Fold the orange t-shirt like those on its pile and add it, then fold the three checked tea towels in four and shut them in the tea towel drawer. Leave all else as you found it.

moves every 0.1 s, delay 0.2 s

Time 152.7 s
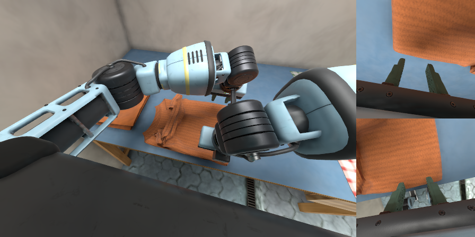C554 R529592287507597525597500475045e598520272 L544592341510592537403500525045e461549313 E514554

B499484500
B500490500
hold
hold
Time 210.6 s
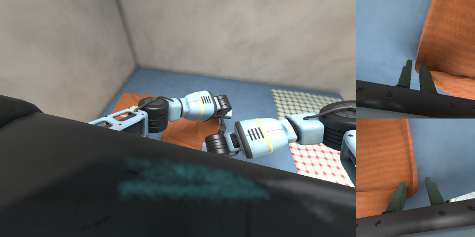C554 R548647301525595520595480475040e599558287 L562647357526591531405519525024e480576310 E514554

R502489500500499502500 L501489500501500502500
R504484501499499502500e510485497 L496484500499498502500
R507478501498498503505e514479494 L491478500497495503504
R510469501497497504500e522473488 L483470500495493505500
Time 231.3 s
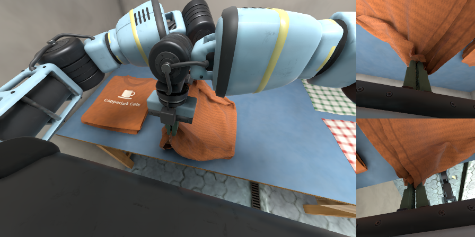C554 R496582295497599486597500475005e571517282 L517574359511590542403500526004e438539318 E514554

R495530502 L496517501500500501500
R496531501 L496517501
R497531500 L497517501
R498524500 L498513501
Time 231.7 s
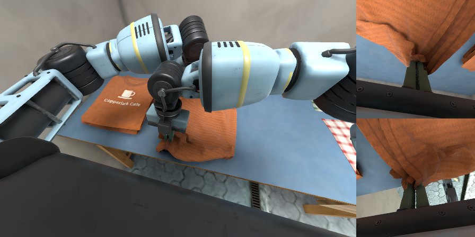C554 R493595296497599486597500475005e567524284 L515582359511590542403500525004e436542318 E514554

R499517500500500500531 L499509500
R500508500 L500505499
hold
L500500500
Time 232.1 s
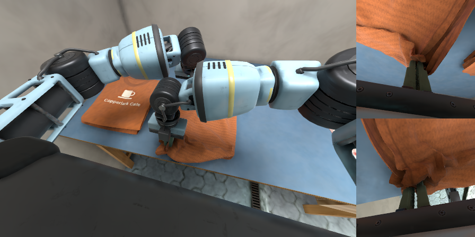C554 R492605296497599486597500475014e565530285 L514587360511590542403500525004e434545317 E514554

hold
hold
hold
hold
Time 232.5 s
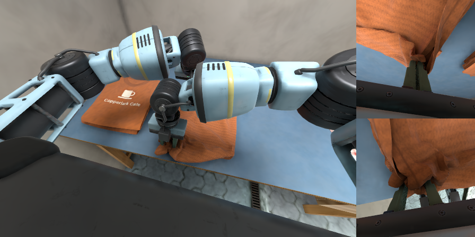C554 R492605296497599486597500475036e565530285 L514587360511590542403500525004e434546317 E514554

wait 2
R500499500
R500491500
R500483500
R500479500
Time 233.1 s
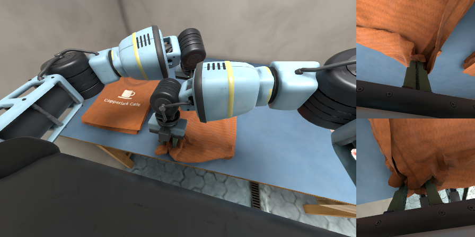C554 R492604296497599486597500475036e565530285 L514587360511590542403500525004e434546317 E514554

R500478500
R500481500
R500487500
R500493500
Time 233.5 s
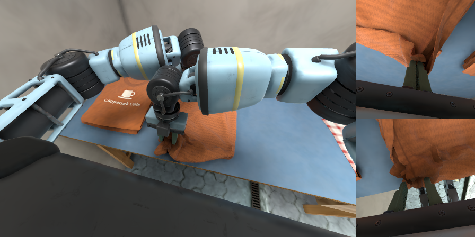C554 R492596296497599486597500475036e566526285 L514587360511590542403500525004e434546317 E514554

hold
hold
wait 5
R508501497
R516501494
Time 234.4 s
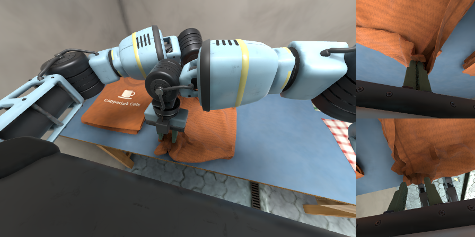C554 R492593296497599486597500475036e566524284 L514587360511590542403500525004e434546317 E514554

R523502491
R525504490500501500497
R524506491
R520507493
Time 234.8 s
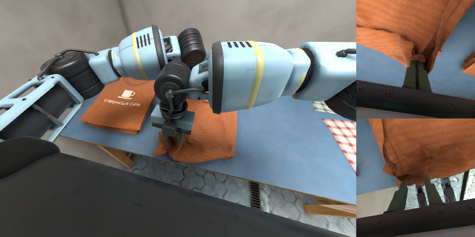C554 R498593294497599486597500475036e572524283 L514587360511590542403500525004e434546317 E514554

R514509495
R509513497
R505519498
R504523499e501507501
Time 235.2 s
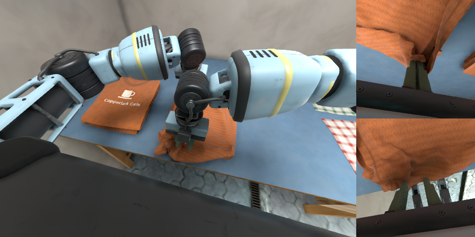C554 R507596291496599487597500474033e581524281 L514587360511590542403500525004e434546317 E514554

R502521499e500507501
R501515500
R500508500500500500497
R500504500500500500496
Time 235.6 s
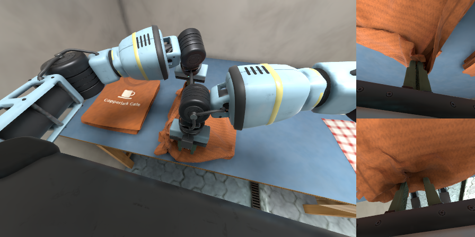C554 R508605290497599486597500474033e581528282 L514587360511590542403500525004e434546317 E514555

R500500500501500500510
R500500500500500500503
hold
hold
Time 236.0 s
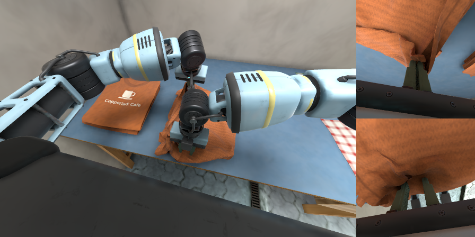C554 R509608290496599487597500474031e581530282 L514588360511590542403500525004e434546317 E514554

hold
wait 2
R500502500
R500503499
R500503499
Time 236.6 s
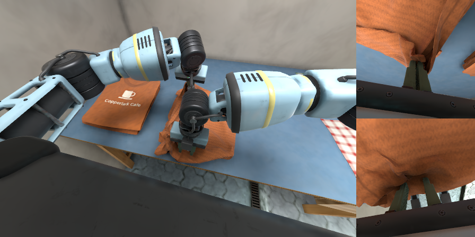C554 R509608290496599486597500474032e581530282 L514588360511590542403500525004e434546317 E514554

R500502500
R500502500
R500502500
R500502499
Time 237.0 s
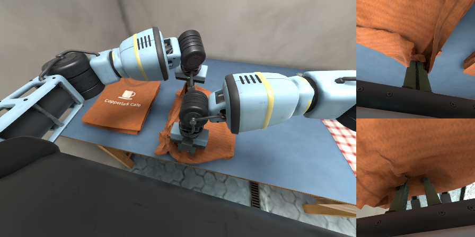C554 R508609290496599486597500474032e581531282 L514588360511590542403500525004e434546317 E514554

hold
R500501500500500500494
R500502500
hold
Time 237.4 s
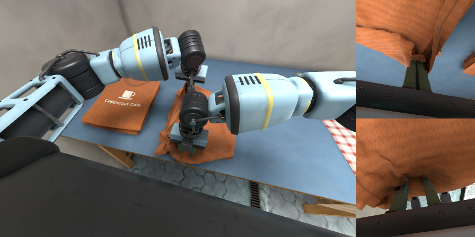C554 R508610290496599486597500474032e581531282 L514588360511590542403500525004e434546317 E514554

hold
R500502500500500500495
hold
R501502500500500499494
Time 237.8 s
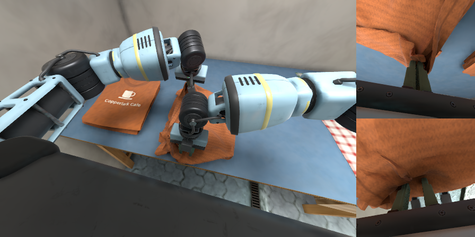C554 R508610290496599486597500474021e581531282 L514588360511590542403500525004e434546317 E514554

hold
R500502500500500500494
hold
R501502500500500500497
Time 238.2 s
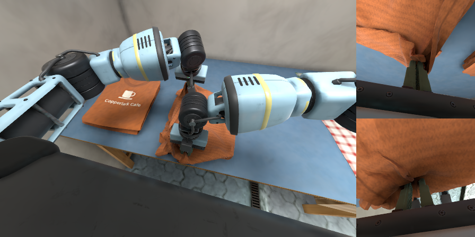C554 R508610290497599486597500474010e581531282 L514588360511590542403500525004e435546318 E514554

hold
hold
hold
hold
hold
hold
R501503500
hold
R501502500
hold
hold
hold
hold
hold
hold
hold
hold
hold
hold
hold
hold
hold
hold
hold
hold
R501503500
hold
R501502500
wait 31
R502498500 L502496500
R504493499 L504491499
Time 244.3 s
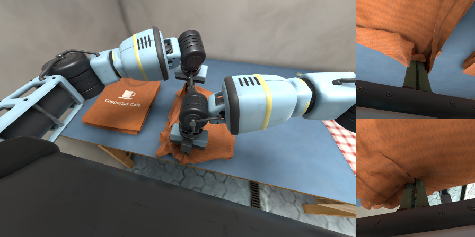C554 R508610290496599487597500474006e581532282 L514588360511590542403500525004e435546318 E514554

R506486499 L507486499
R507481500 L508484499
R507479500500500500495 L508483498
R507479500 L508483498
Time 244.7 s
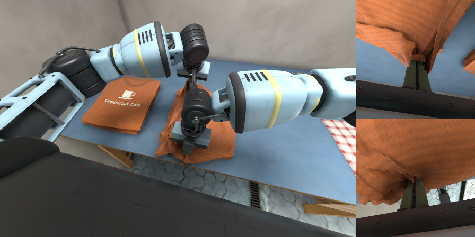C554 R510606289496599487597500474004e583530282 L516583360511590542403500526004e436545318 E514554

R507479500 L509482499501500499500
R507480500 L509482499
R507480499 L509483498
R507480500 L508482498
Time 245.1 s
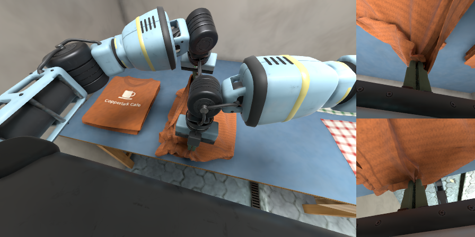C554 R513597289496599487597500474003e586525279 L520576359511590542403500525004e440541318 E514554

R507479500 L508483498
R507480500 L508483499
R505484500 L507486499
R504490500 L505491499
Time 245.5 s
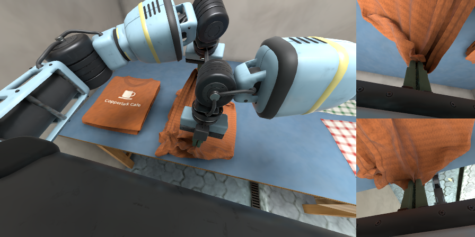C554 R516588289496599487597500474003e590520277 L523569358511590542403500526004e444537317 E514554

R502495500 L502496500
hold
R500500500500499499500
hold
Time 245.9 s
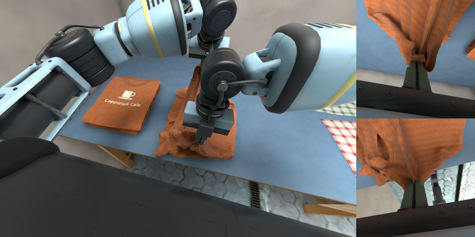C554 R518585289496599487597500474003e592518276 L525565358511590542403500526004e446534317 E514554

R500500500500500500500
hold
hold
hold
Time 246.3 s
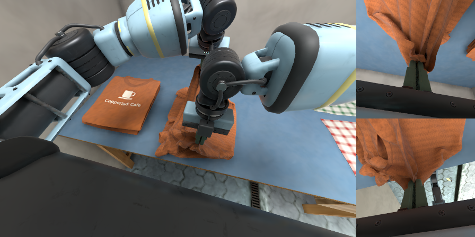C554 R518584289497599486597499475003e591518276 L525565358512590542403500526004e446534317 E514554

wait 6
R498500500 B500499500
R496500501 B500497500
R494500501 B500494500
R493500502 B500491500
R491500502 B500489500
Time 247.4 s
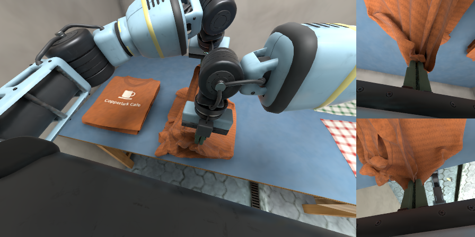C554 R517585289497599486597499475003e591518276 L525565358512590542403500526004e447534317 E514554

R489500503e488497504 B500488500
R487500503 B500487500
R485500503 B500486500
R485500503 B500485500
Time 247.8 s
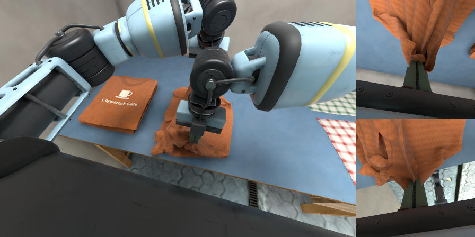C554 R513585290497599486597499475003e587517278 L525565358511590542403500526004e446534317 E514554

R485500504 B500484500
R485500504 B500484500
R485500503 B500485500
R486500503 B500486500
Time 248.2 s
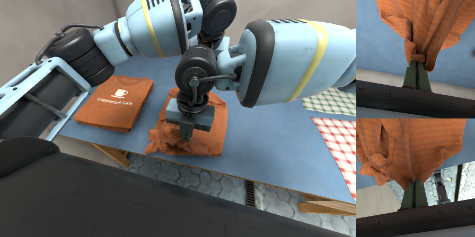C554 R506585292497599486597499475003e581517280 L525565358511590542403500525004e446534317 E514554

R487500503 B500487500
R489500503 B500488500
R491500502 B500490500
R492500502 B500492500
